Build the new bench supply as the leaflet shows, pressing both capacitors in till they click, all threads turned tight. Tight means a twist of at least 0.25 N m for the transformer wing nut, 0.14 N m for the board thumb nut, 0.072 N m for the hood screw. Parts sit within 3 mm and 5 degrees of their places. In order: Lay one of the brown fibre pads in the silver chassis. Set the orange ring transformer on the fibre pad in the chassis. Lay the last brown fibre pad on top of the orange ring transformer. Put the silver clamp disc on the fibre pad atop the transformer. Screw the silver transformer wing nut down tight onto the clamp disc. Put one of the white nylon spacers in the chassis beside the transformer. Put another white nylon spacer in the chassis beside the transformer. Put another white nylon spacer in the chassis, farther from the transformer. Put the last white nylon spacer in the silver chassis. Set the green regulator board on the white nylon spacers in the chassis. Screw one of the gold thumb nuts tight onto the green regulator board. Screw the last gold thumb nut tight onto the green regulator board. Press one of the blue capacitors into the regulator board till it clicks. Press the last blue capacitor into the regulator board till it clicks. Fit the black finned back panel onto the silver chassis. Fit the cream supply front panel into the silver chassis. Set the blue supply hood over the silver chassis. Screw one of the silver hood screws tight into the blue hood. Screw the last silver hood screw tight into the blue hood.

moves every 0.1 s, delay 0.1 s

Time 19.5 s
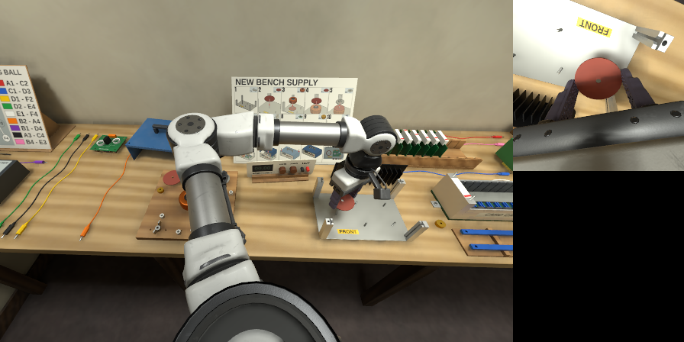C548 R564632339500600501412500452063e473571332 E500548

hold
hold
R500504500e499505500
R501507500e501509501
R501510500e502507501
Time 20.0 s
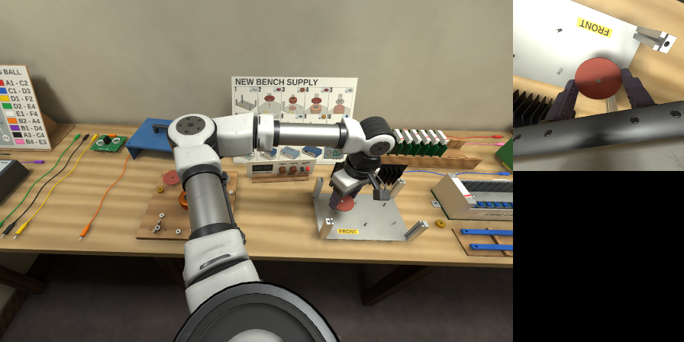C548 R564632339500600501412500452063e473571333 E500548

R500510500e499504500
R500516500
R500519500
R500525500
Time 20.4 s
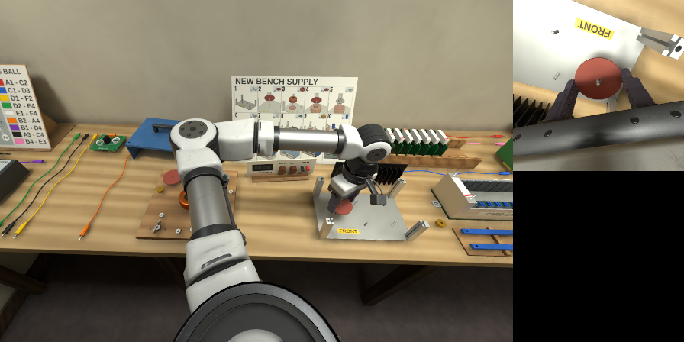C548 R564637339500600501412500452063e473574333 E500548

R500529500
R500525500
R500518500
R500509500
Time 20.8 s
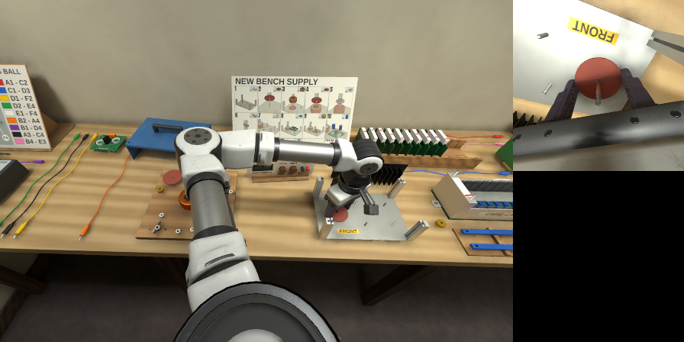C548 R564648339500600501412500452063e474579333 E500548

hold
hold
R500501500500501500510
hold
hold
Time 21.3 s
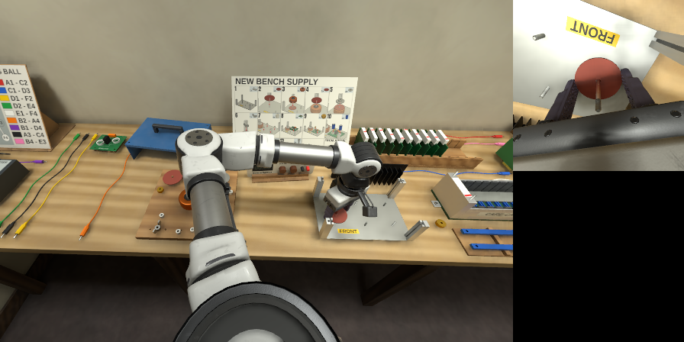C548 R564649339499600501412500453063e474580333 E500548

hold
hold
hold
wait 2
R500495500
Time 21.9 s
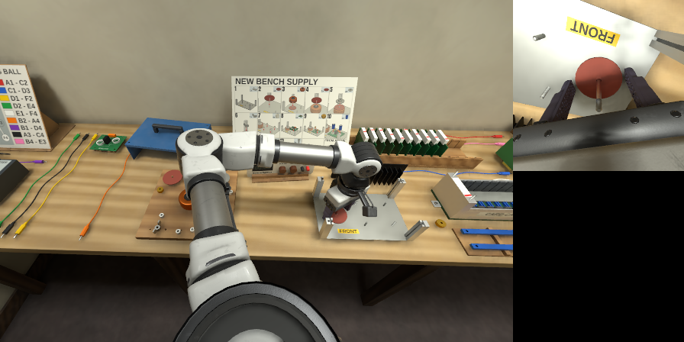C548 R564649339499600501412500453073e474580333 E500548

R499488500
R497475500
R492465501
R481459502
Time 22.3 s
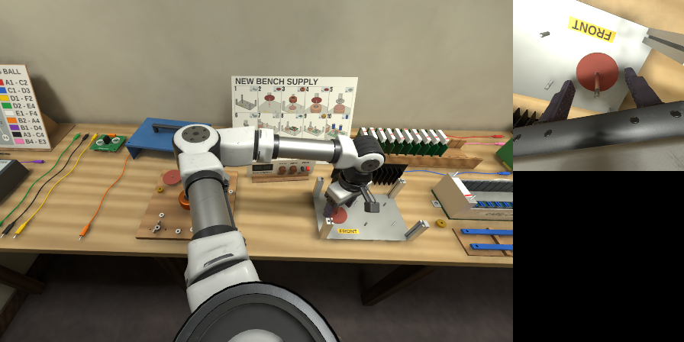C548 R563640339500600501412500453073e472575332 E500548

R469460503499499500500
R458466503
R452473504500499500508
R449480505500500500500
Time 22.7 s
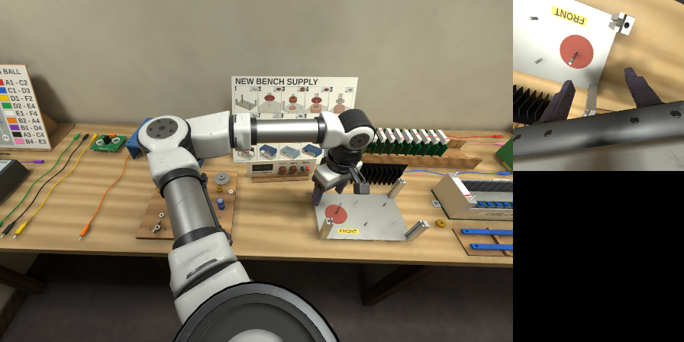C548 R550627340500600500412500452073e462569328 E500548

R447485505
R446490506e459501468
R445493505e460503465
R445495505e462504463
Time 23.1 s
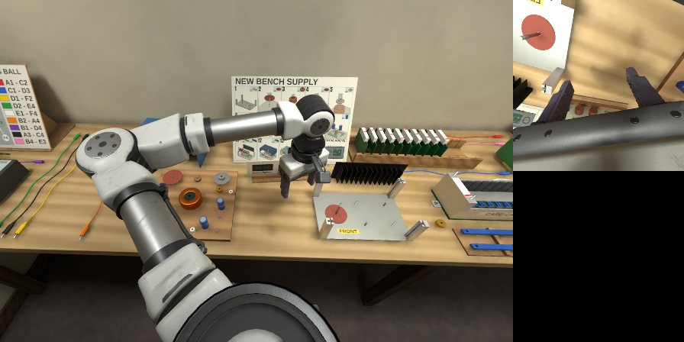C548 R526621343500600500412500452081e440567312 E500548

R444497505
R444499505
R444501506
R445503506500499501500
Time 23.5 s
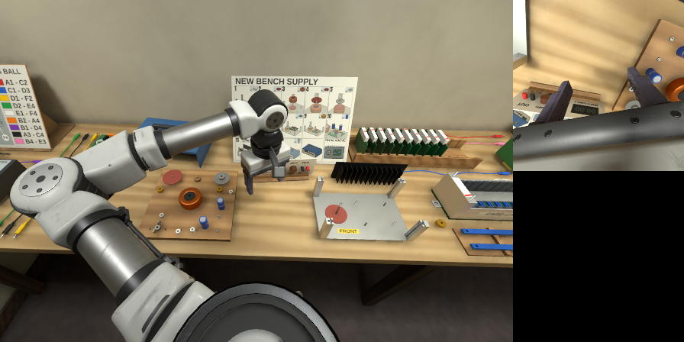C548 R506620345500600500412500452081e430568300 E500548

R445504505
R445505505
R445507505
R445509505
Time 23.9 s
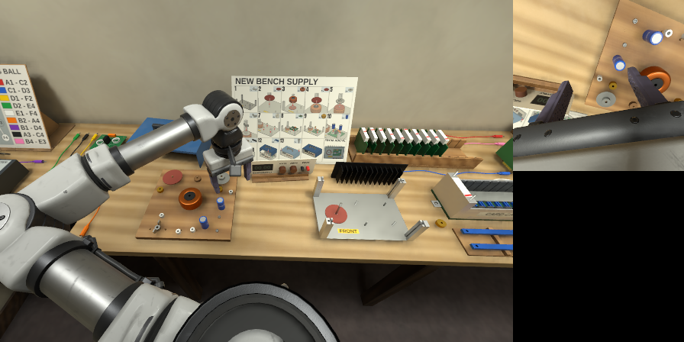C548 R484622347500600500413500452081e421571285 E500548

R446510505
R447513506
R450516505
R460520504
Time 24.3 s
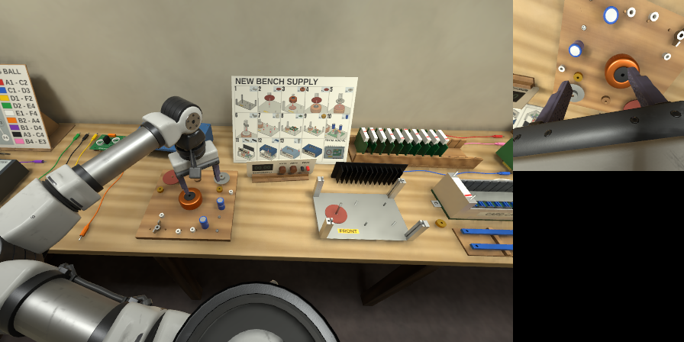C548 R462627349500600499412500452081e416573273 E500548

R473521502
R487516501
R495510501
R499504501
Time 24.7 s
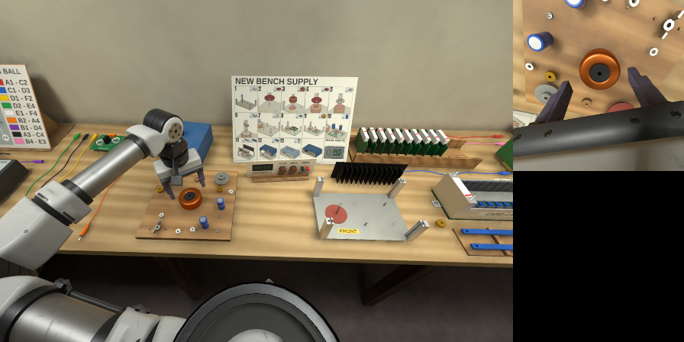C548 R453634350500600499412499452081e415577268 E500548

R500502500500499500500
hold
hold
hold
R499506501
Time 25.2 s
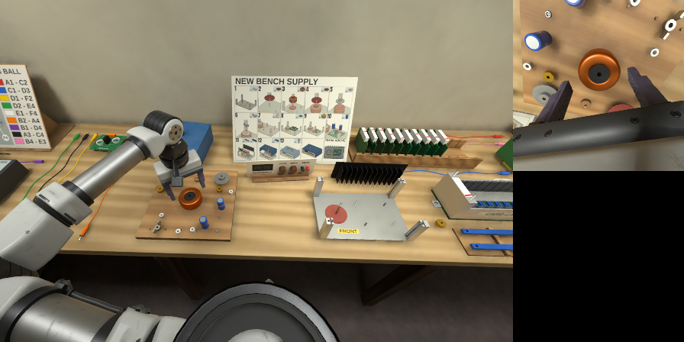C548 R452635350500600499413499451081e415578268 E500548

R499512501
R499520501e500513499
R500524500e501517500
R500524500e501514500
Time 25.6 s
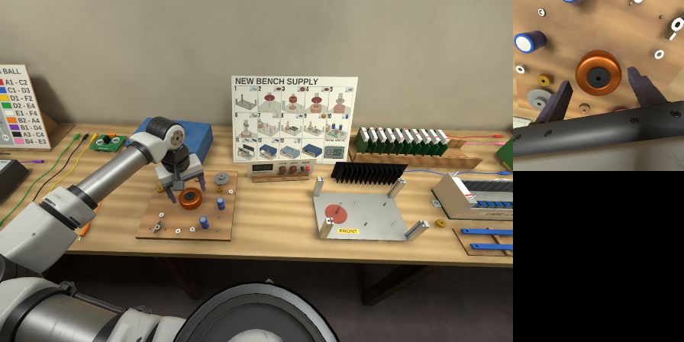C548 R452640351500600499413499451081e415580268 E500548

R500518500
R500510500
hold
hold
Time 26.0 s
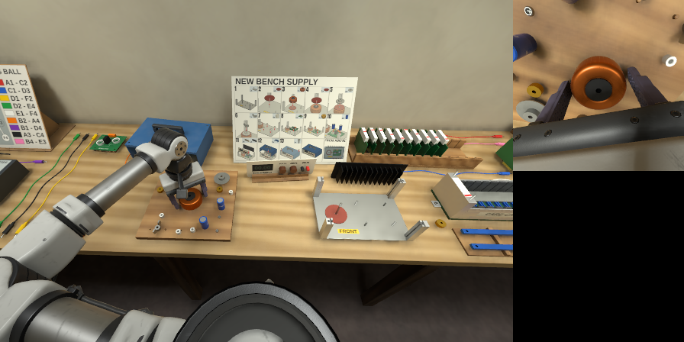C548 R452647350500600499413499451081e415585268 E500548

R500500500500500500478
hold
hold
hold
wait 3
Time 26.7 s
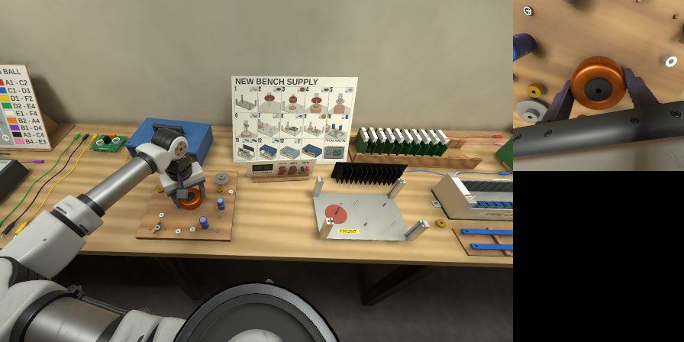C548 R452647350500600499413499451069e415585268 E500548

hold
R500495500
R501488500
R506475500
R514466498
R528463497
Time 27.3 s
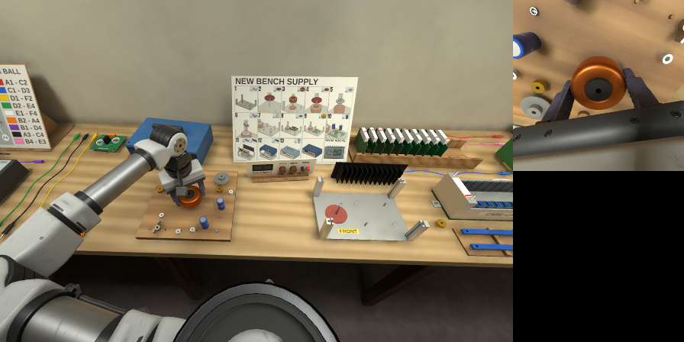C548 R454641350500600499413499451069e415581268 E500548

R541467496500501500500
R552474495
R555480495e509494528
R556486494e511497531
